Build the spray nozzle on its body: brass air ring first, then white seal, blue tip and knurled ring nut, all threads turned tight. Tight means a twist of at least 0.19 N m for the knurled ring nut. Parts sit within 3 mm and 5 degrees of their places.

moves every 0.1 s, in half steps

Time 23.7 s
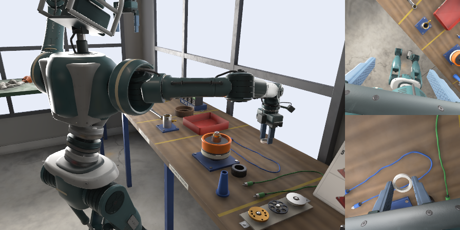C520 R598617490501600499528498404039e549545436 L443510568500600501585500448110e376480544

B501534467
B500532469
B500529471
B500525475
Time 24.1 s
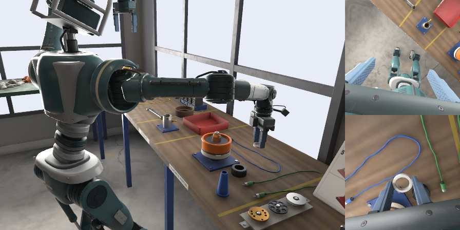C520 R586617479501600498518498402039e534545432 L441510574500600501579500439110e372480556

B500520480
B500515485
B500509491
hold
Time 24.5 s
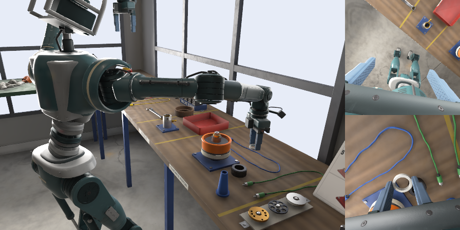C520 R581617476501600498514498401039e526545430 L440510576500600501577500436110e370480562

hold
R497474503500496500500
R490446509500490500500
R476432526500486500500
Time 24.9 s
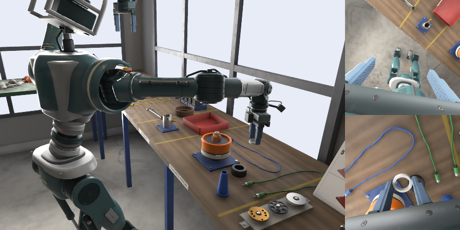C520 R580610478501600499519498402039e525543429 L440510576500600501577500436110e370480562

R460432543500482500500
R448446560500482500500
R438464572499482502500
R434482577499482502500
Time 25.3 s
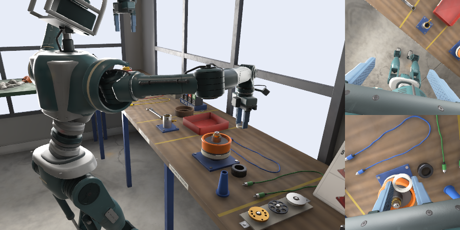C520 R568599492501600499532498405039e525540430 L440510576500600501577500436110e370480562

R431492578499482502500e506482532
R432502576501482503500
R433504579502482501500
R431508580502482501500
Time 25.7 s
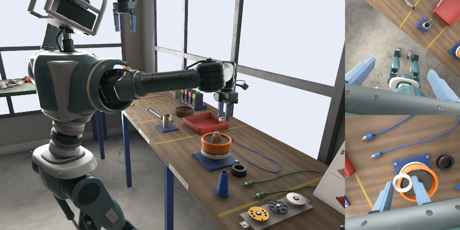C520 R553599509501600499545499411039e527537438 L440510576500600501577500436110e370480562

R431506578500480500500
R432506576499480502500e504484563
R433504579502482501500
R431504578502482501500
